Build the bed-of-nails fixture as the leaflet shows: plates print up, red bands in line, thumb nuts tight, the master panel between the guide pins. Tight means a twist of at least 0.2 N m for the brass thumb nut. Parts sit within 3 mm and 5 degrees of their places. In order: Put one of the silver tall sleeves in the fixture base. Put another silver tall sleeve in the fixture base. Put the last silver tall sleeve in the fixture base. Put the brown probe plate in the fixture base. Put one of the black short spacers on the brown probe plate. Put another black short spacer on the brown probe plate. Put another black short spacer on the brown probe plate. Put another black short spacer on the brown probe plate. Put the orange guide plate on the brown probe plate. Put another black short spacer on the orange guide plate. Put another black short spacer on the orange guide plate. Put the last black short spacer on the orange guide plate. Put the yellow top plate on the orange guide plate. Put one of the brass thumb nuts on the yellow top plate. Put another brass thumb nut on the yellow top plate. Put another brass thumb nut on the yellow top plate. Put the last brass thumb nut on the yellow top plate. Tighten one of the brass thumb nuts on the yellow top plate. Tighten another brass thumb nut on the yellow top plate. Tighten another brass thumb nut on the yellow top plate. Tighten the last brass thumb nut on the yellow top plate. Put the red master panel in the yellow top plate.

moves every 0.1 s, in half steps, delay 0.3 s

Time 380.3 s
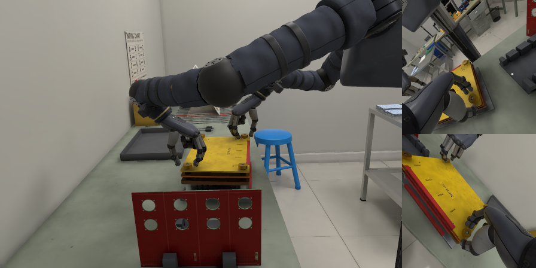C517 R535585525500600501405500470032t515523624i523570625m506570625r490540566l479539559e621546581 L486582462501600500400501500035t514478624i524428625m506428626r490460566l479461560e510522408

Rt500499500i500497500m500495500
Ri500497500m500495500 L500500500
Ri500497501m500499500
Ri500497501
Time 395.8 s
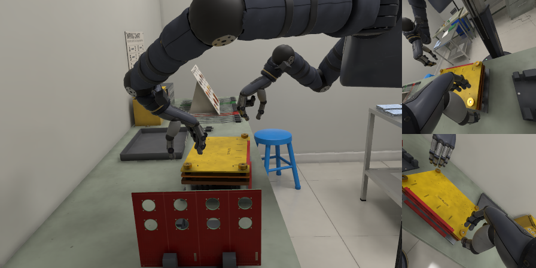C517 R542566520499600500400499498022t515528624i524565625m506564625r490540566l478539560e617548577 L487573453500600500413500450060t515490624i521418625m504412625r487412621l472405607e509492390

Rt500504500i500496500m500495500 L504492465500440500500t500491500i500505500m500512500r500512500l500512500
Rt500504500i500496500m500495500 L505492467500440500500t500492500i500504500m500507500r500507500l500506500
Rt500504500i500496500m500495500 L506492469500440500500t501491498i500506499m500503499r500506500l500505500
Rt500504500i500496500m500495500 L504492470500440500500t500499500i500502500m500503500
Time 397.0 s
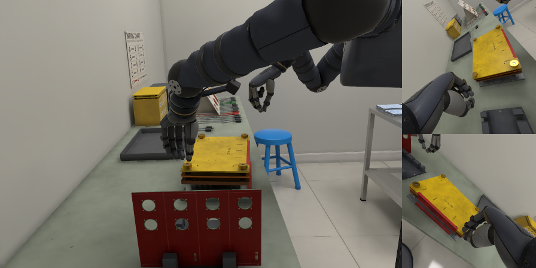C517 R548560516500600500400500497000t515540624i524551625m507551625r490540566l478539560e613548575 L489568432500600500534500406009t515463623i521441624m504438625r487437622l472435609e544493352

Rt502515494i497493497m499493497r500500497l501500497 L503494472500440500500
Rt500505498i497498499m499498499r500500497l501500498 L503494472500438500500
Rt499499500i499500500m498501501r500500497l500500498 L502494471500438500500e521514493
Rr500500497l500500498 L502492471500440500500e511516500
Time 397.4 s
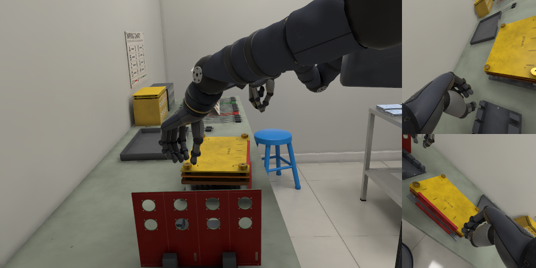C517 R548560516500600500400500497000t516545623i525548625m507548624r490540563l479540557e613548576 L490566425500600500572500431017t515469624i521437625m504437625r487437622l472435609e554495348

Ri500499500r500501498l500501498 L503492472500440500500e499508503
Rt500501499r500502499l500501499 L503494472500440500500e491502504
Rr500501501l500500501 L503494472499440498500e485504505
L502494471499438498500e472494510
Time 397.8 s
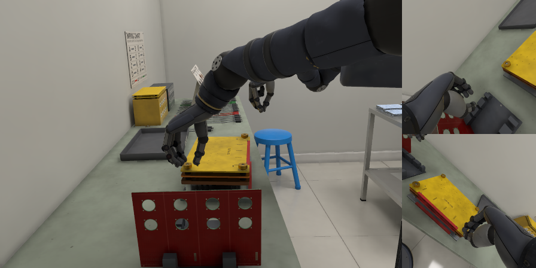C517 R548560516500600500400500497000t515542623i524551625m505549625r490540560l479540554e613548576 L491565419500600500595500470017t515469624i521437625m504437625r487437622l472435609e559497346

L504494470499438498500e467484510
Rm501500499 L504494470500440500500
L504494470497440499500
Rt500503500i499498499m501499499 L503492468497440499500
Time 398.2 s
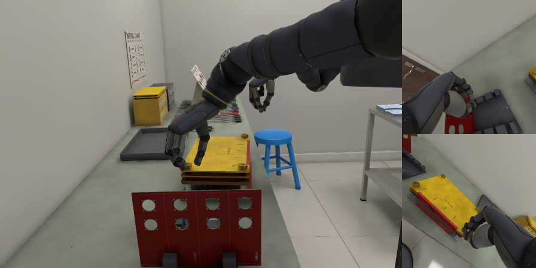C517 R548560516500600500400500497000t515541623i524550626m505549625r490541560l479540554e613548576 L492563412500600501599500517017t515469624i521437625m504437625r487437622l472435609e556497347

Rm500499500 L503494468499440498500
L505494467499440498500
L504494465499440498500
L505494463499440498500
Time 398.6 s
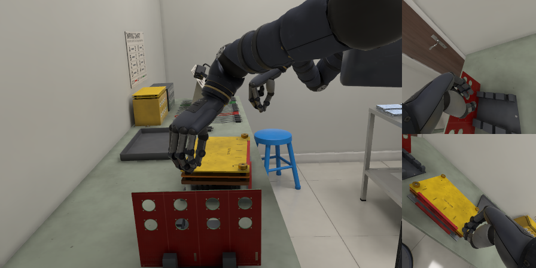C517 R548560516500600500400500497000t515541623i524550625m506550624r490541560l479540555e613548576 L492562405499600500581501559017t515469624i521437625m504437625r487437622l472435609e549495350

L504494461499440498500
L505494456500440500500
L505496456500444500500
L505506463499462498500
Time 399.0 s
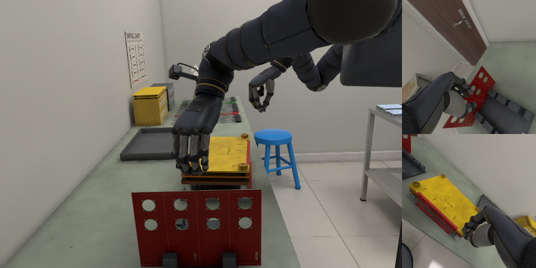C517 R548560516500600500400500497000t515542624i524550625m506550625r490541560l479540555e613548576 L493560397500600500546500589017t515469624i521437625m504437625r487437622l472435609e544493352

L504512474499482498500
L501508487500492500500
L501502497
hold
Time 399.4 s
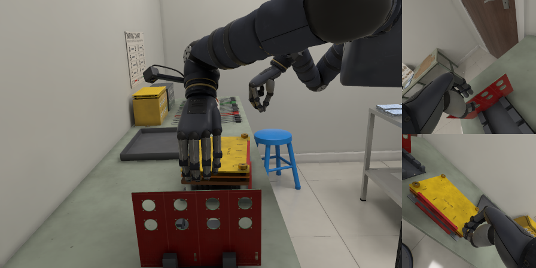C517 R548560516500600500400500497000t515542624i524550625m506550625r490541560l479540555e613548576 L494560388500600500508500600017t515469624i521437625m504437625r487437622l472435609e544493353

hold
L501512497
L504526494502500499500
L505536496
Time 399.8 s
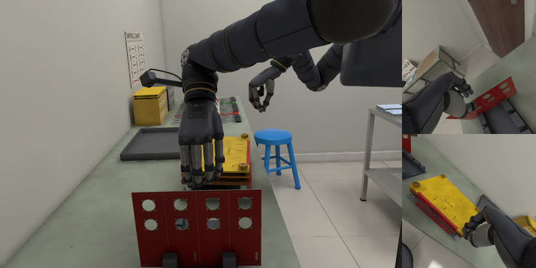C517 R548560516500600500400500497000t515542624i524550625m506550625r490541560l479540555e613548576 L494561387500600500505500600017t515469624i521437625m504437625r487437622l472435609e545493352

L502538499503500501500t500496500i500503500m500503500r500504500l500505500
L500530500t500495500i500504500m500504500r500505500
L500520500500500500500t500495500m500504500r500505500l500506500
Lt500496500i500504500m500504500r500505500l500506500
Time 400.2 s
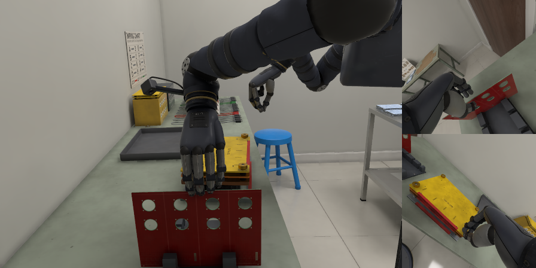C517 R548560516500600500400500497000t515542624i524550625m506550625r490541560l479540555e613548576 L495566386500600501505499600017t515469624i521437625m504437625r487437622l472435609e544493352

Lt500496500i500504500m500504500r500505500l500506500
Lt500496500i500504500m500504500r500505500l500505500
Lt500496500i500504500m500505500r500505500
Lt500496500i500504500m500505500
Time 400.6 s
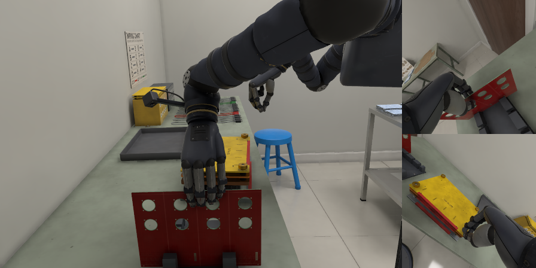C517 R548560516500600500400500497000t515542624i524550625m506550625r490541560l479540555e613548576 L495571386500600501505499600007t515463624i521441625m504442625r487443622l472442609e543493353

Lt500500499i500504500r500500499
Lt501489497i500503499m500501499r501503499l501502500
Lt503472487i499511494m500505496r501504498
Lt506459476i499518490m500509494r501505498
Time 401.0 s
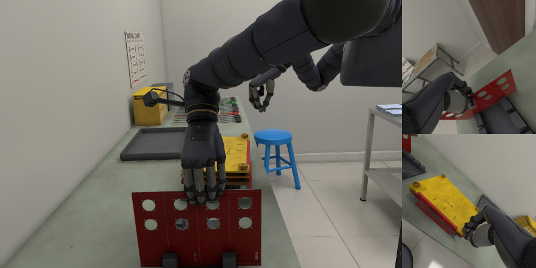C517 R548560516500600500400500497000t515542624i524550625m506550625r490541560l479540555e613548576 L495571386500600502505498600000t515461625i521446625m504447626r487447622l472447609e543493353

Lt506458473i499521488m501511493r501507497l501503499
L500490500
L500480500t507460474i500521489
L500470500m500511494
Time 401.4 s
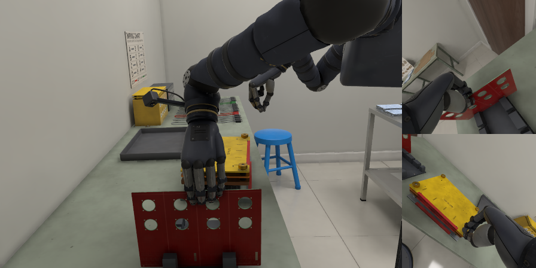C517 R548560516500600500400500497000t515542624i524550625m506550625r490541560l479540555e613548576 L495571386500600502505498600000t515458624i520448624m504447625r487447622l472448610e543493353

L502462504
L503446521499506498500
L503432540499516494500
L503438566499526487500
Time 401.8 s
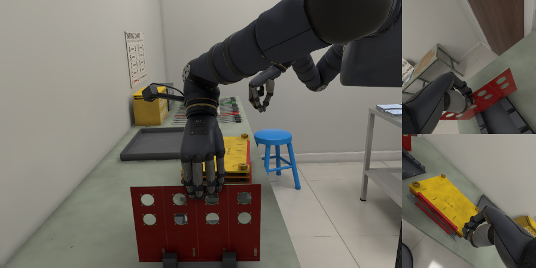C517 R548560516500600500400500497000t515542624i524550625m506550625r490541560l479540555e613548576 L495567386500600502506498600000t516458624i520448624m506447624r487448622l472448610e544493352

L504452588500536485500t504461475i498524487
L505460594501542482500
L505464590503542481500
L504466583503542483500
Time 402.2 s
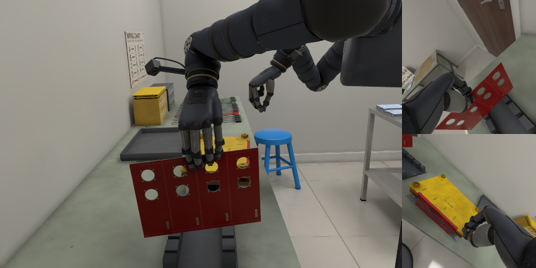C517 R548560515500600500400500497000t515542624i524550625m506550625r490541560l479540555e613548576 L496554394505600501517498598000t517456623i521445625m506448624r488451621l473451609e541492354

L505466581505542482500e455472542
L505466579507542482500
L503468575509542481500t503462476
L503474575511542480500
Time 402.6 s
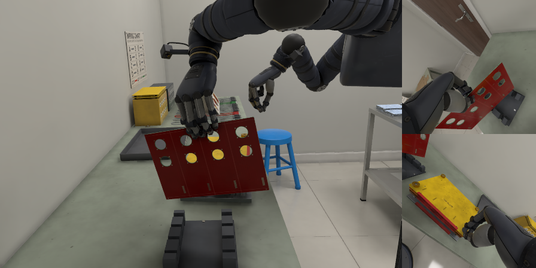C517 R548560516500600500400500497000t515542624i524550625m506550625r490541560l479540555e613548576 L497546414518598498547493588000t517456623i522446625m506448624r488451621l473451609e529488363

L503478575513542479500
L505486575513540481500
L504496577515540480500e473482543
L505508579515540480500
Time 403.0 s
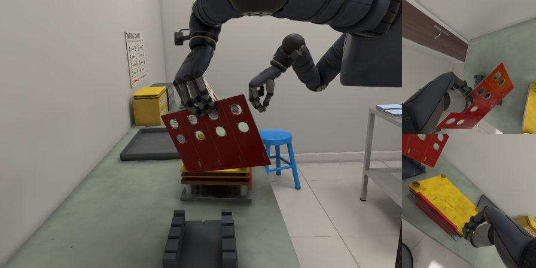C517 R548560516500600500400500497000t515542624i524550625m506550625r490541560l479540555e613548576 L499539431531595496571480568000t517456623i522446625m506448624r488451621l473451609e521482372

L504516577517538479500
L504524577519536478500
L504526577521536479500
L505528581521536479500
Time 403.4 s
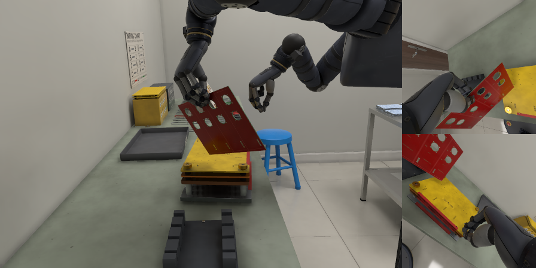C517 R548560516500600500400500497000t515542624i524550625m506550625r490541560l479540555e613548576 L500538448544590493583462540000t517456623i522446625m506448624r488451621l473451609e514479382

L505530585521536479500
L506532592524534480500e477518556
L505532594526532480500
L506534592524528480500
